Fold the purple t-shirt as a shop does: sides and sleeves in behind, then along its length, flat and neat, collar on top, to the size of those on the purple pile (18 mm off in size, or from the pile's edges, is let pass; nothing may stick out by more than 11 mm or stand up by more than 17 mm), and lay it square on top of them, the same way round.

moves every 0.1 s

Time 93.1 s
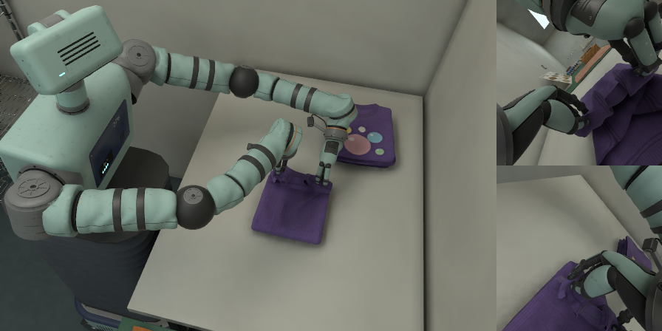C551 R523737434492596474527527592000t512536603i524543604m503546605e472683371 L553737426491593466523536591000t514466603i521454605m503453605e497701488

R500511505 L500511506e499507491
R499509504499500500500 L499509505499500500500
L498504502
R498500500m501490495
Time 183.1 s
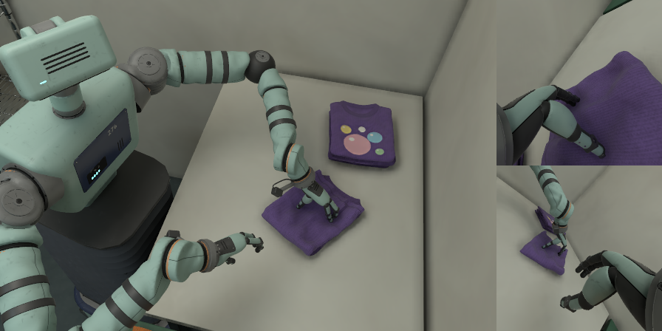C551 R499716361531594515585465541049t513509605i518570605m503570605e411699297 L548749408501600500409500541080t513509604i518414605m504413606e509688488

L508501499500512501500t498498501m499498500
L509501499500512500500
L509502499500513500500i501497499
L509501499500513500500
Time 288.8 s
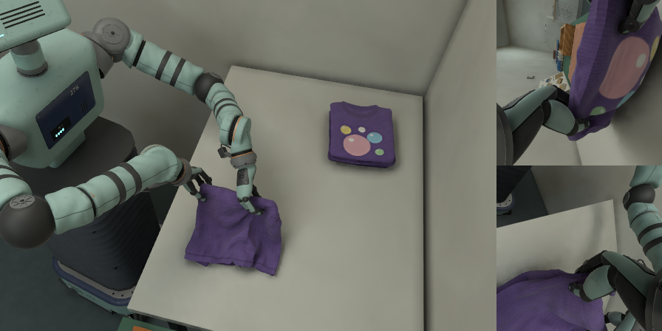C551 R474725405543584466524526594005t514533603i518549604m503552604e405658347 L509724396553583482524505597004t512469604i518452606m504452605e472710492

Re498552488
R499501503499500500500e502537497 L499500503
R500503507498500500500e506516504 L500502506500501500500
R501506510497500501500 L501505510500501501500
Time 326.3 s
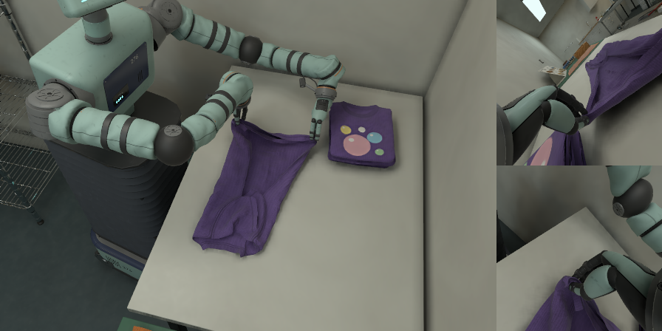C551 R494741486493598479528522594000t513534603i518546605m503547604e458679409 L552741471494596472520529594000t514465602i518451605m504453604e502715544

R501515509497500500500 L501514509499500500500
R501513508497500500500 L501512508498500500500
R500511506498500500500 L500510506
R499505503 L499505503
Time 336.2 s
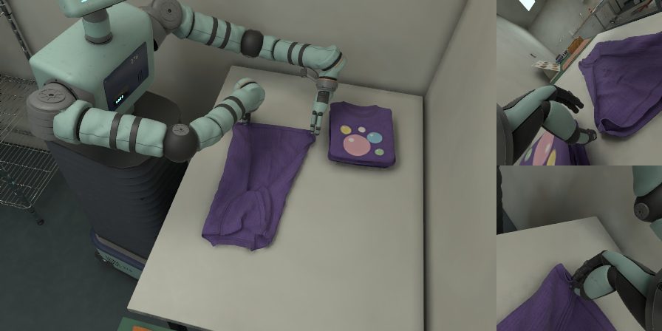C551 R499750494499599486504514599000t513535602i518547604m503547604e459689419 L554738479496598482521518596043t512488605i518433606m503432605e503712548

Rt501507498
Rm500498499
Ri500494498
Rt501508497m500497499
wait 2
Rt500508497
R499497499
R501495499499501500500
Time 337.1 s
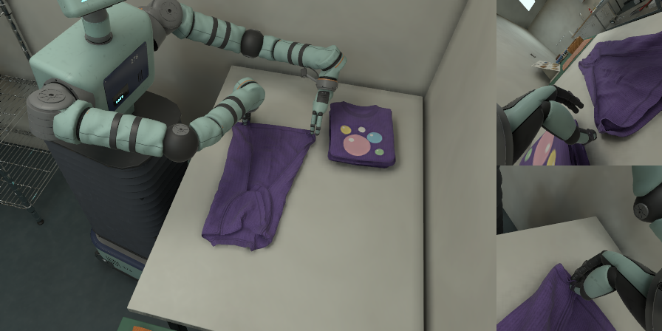C551 R500749494499599486504514599000t514535603i518547604m503546604e459689419 L554738479496598482521518596043t512488605i518433606m503432605e503712548

R502494499499502500500
R503493499499502500500i499493498
R505493499499503500500
R505493499499503500500
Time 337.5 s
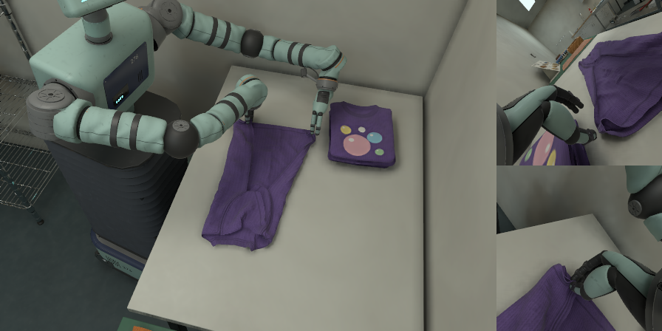C551 R502747494498599484507516598000t513535603i518547605m503546604e460687420 L554738479496598482521518596043t512488605i518433606m503432605e503712548

R506494498498503499500
R507496498498503499500
R507498499499503500500
R507499499499503500500
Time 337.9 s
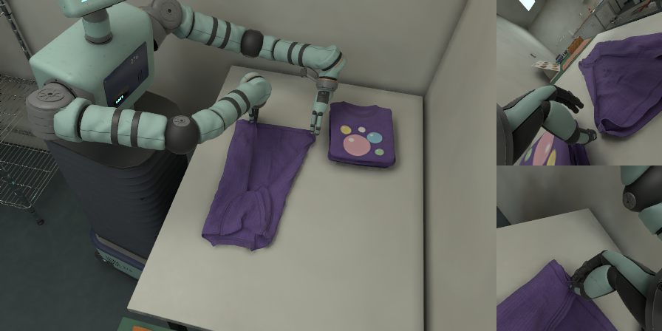C551 R506746494498598482512518598000t513535603i518547605m503546604e460686423 L554738479496598482521518596043t512488605i518433606m503432605e503712548

R508499498499503500500
R508500498499503500500
R507501498499502500500
R507502498498502499500
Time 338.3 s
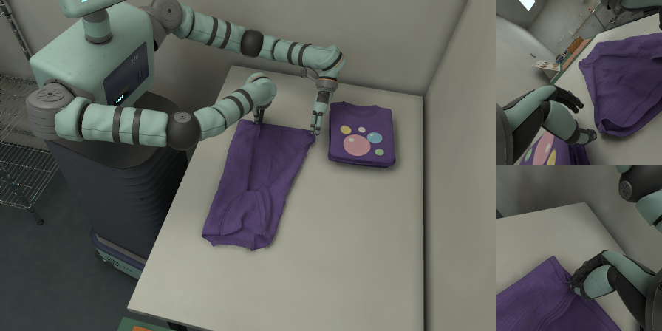C551 R510747493497598480515520597000t513535603i518547605m503546604e460686426 L554738479496598482521518596043t512488605i518433606m503432605e503712548

R506502498499502499500
R505502499499502500500
R503501499e500498508
hold
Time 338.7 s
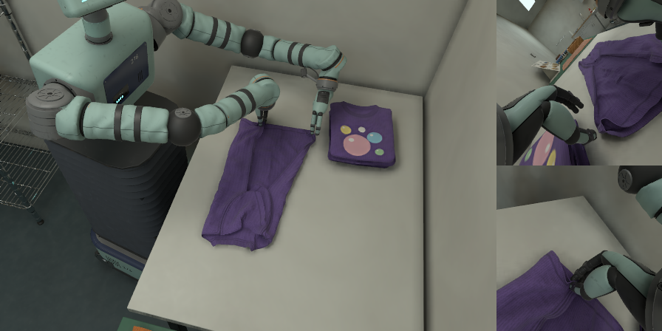C551 R512748492496598479518521596000t513535603i518547605m503546604e461686429 L554738479496598482521518596043t512488605i518433606m503432605e503712548

hold
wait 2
Rt501507498
R499498500501500500500t500502500i500498499m500501501
R500498500t499495501i500502500m500504501
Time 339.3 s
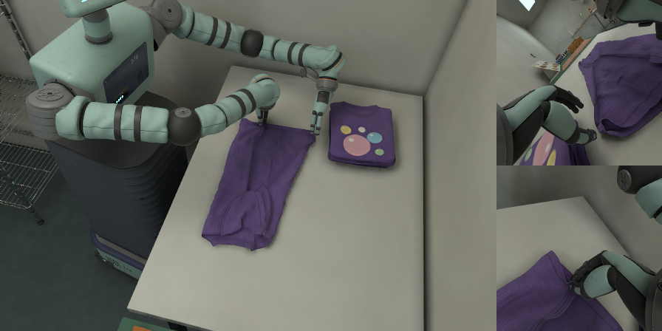C551 R512748493496598480518521596000t513535603i518547605m503547604e461686429 L554738479496598482521518596043t512488605i518433606m503432605e503712548

R500498500501500499500t499493501i500504500m500505501
R500498501502500499500t499491502i500506501m500505501
R500497501t500494501i500504501
R499497502501500500500t500496500i500503500m500503500
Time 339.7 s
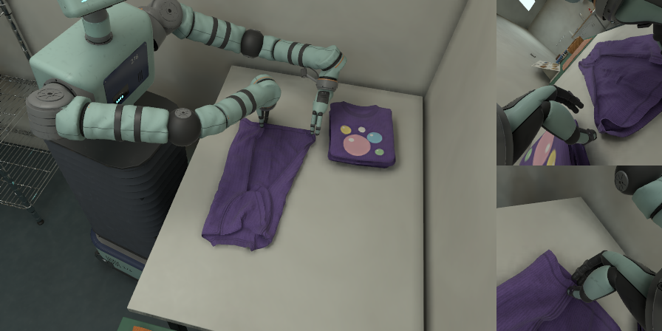C551 R513748493497598482518519597013t512527605i518552606m503552605e461686429 L554738479496598482521518596043t512488605i518433606m503432605e503712548

R499498502502500500500e500499504
R500498503503500499500t500498500i500502500m500502500e500499502
R500498503503500499500t500498500i500502500m500502500e499500501
R500498504504500499500t500497500i500503500m500502500e500502501
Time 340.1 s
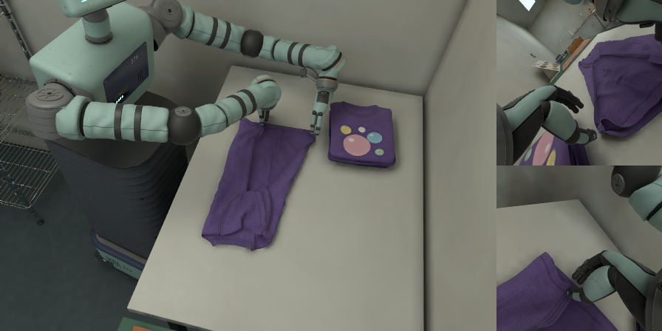C551 R514748495497599486518514597017t512524604i518554605m503555605e461686430 L553738479496598482521518596043t512488605i518433606m503432605e503712548

R500497504505500499500m500502500e500502501
R500498504505500499500t500497500i500503500m500503500
R499498503504500499500
R498497502504500499500t500498500i500502500m500502500
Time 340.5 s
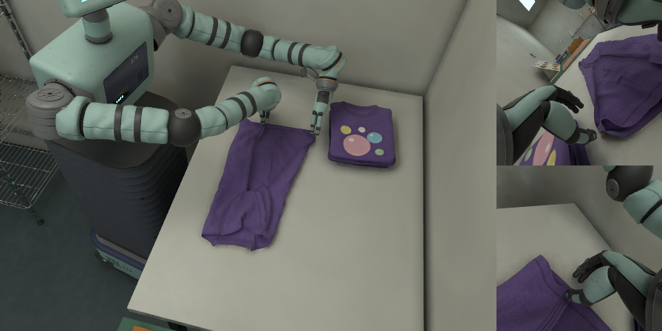C551 R514748497499600492518508598023t512522604i518557605m503557605e460686429 L553738479496598482521518596043t512488605i518433606m503432605e503712548

R498494500504500499500t500498500i500502500m500502500
R497491498503500499500
R496488497502500499500t501498500i500502500m500502500
R495486496502500500500
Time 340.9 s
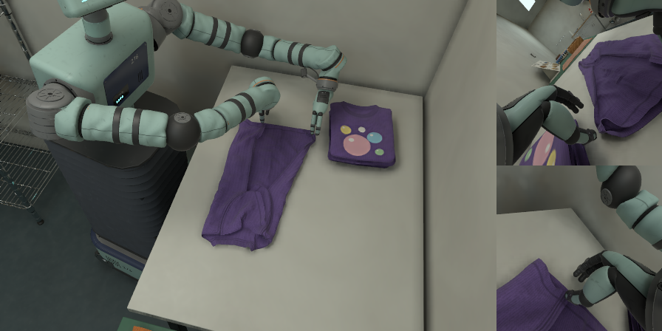C551 R514745497500600496518504598027t512520604i518559605m503559605e460686425 L554738479496598482521518596043t512488605i518433606m503432605e503712548

R495485496503500500500t500498500
R495485496i500501500m500501500
R496487495502500499500t500499500
R497491497
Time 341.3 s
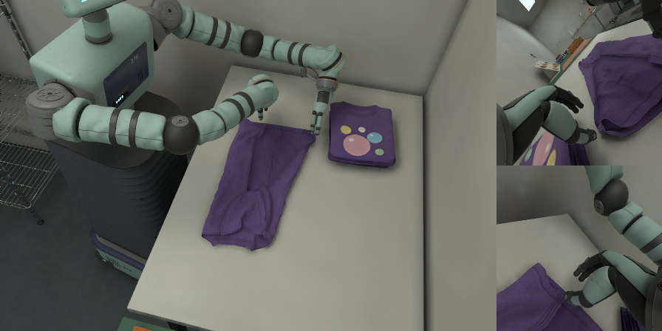C551 R513739495501600500518500598029t513518604i518560605m503561605e460683420 L554738479496598482521518596043t512488605i518433606m503432605e503712548

hold
hold
hold
B499496500
B498484500
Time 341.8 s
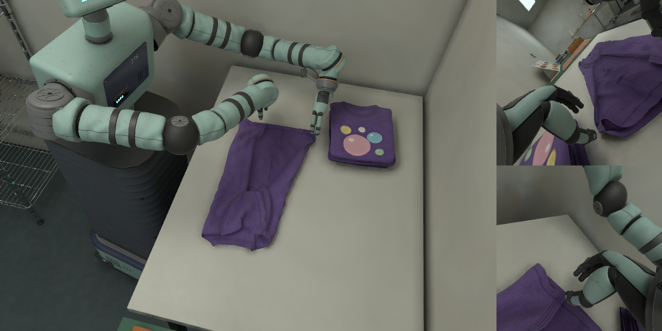C551 R513738495501600500518500598030t513518604i518561605m503561605e460683419 L554738479496598482521518596043t512488605i518433606m503432605e503712548

B496469500
L495496494501500499500 B494457500
B493453499
R496497497 B493457499
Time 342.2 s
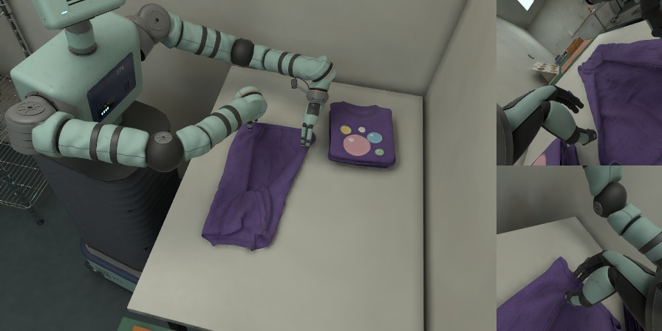C551 R502738480501600500518499598030t513518604i518561605m503561605e450683404 L543738464497598483521518596043t512488605i518433606m503432605e494712534

B495468500
B498484500
R503501507499500501500
R503501506
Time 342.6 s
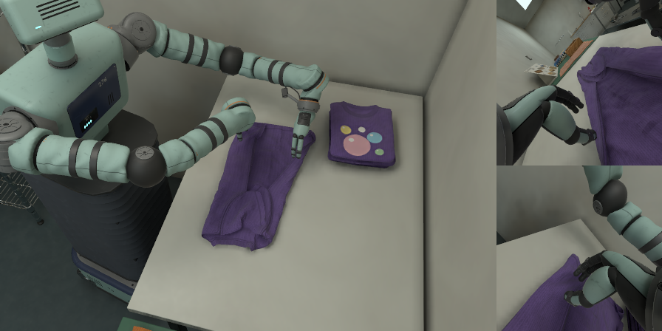C551 R497738472500600500518500598030t513518604i518561605m503561605e445683399 L538738456497598483521518596043t512488605i518433606m503432605e489712526

L500499502
hold
hold
hold
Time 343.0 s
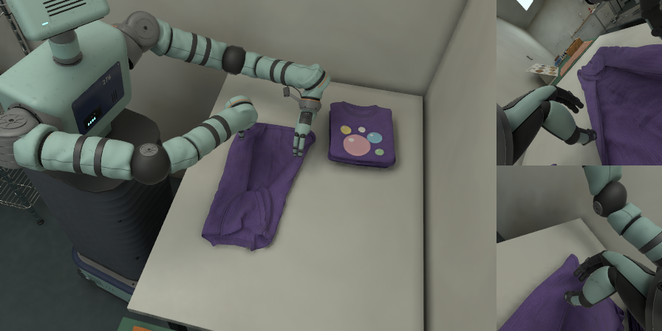C551 R498738473500600500518500598030t513518604i518561605m503561605e446683398 L539738457497598483521518596043t512488605i518433606m503432605e489712527

hold
hold
R498498498 L500498502500496500500i500501500m500501500
R495497493 L500496503500493500500
